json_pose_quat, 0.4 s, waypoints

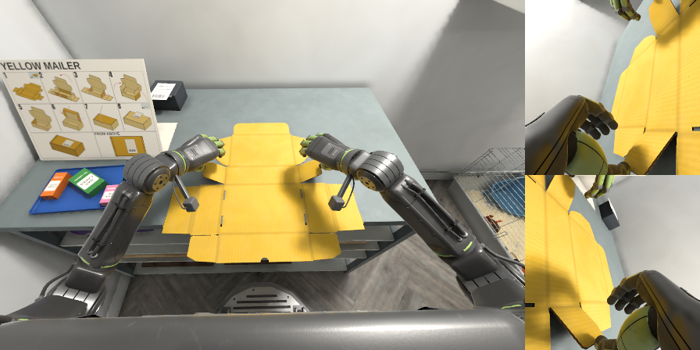R 489 -164 72, 53 -7 -84, 57 76 30, 44, tips 15 17 124, 21 77 125, 4 77 125, -12 78 122, -28 80 110. L 493 146 69, 53 6 -84, -57 77 -30, 46, tips 15 -16 124, 21 -77 125, 4 -78 125, -12 -78 122, -27 -80 110. Base. Head -1 54. Camera 92 -2 535, 59 -1 -81, -2 -100 0
{"right": {"position": [0.489, -0.164, 0.072], "rotation": [0.272, 0.338, 0.899, 0.063], "gripper": 0.044, "thumb": [0.015, 0.017, 0.124], "index": [0.021, 0.077, 0.125], "middle": [0.004, 0.077, 0.125], "ring": [-0.012, 0.078, 0.122], "little": [-0.028, 0.080, 0.110]}, "left": {"position": [0.493, 0.146, 0.069], "rotation": [0.271, -0.334, 0.900, -0.065], "gripper": 0.046, "thumb": [0.015, -0.016, 0.124], "index": [0.021, -0.077, 0.125], "middle": [0.004, -0.078, 0.125], "ring": [-0.012, -0.078, 0.122], "little": [-0.027, -0.080, 0.110]}, "base": [0.000, 0.000, 0.000], "head": [-0.019, 0.937]}

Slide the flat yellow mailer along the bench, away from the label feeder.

{"right": {"position": [0.488, -0.148, 0.083], "rotation": [0.268, 0.340, 0.899, 0.070], "gripper": 0.025, "thumb": [0.025, 0.030, 0.123], "index": [0.021, 0.078, 0.125]}, "left": {"position": [0.492, 0.130, 0.078], "rotation": [0.266, -0.337, 0.900, -0.072], "gripper": 0.028, "thumb": [0.026, -0.031, 0.122], "index": [0.021, -0.077, 0.126]}}
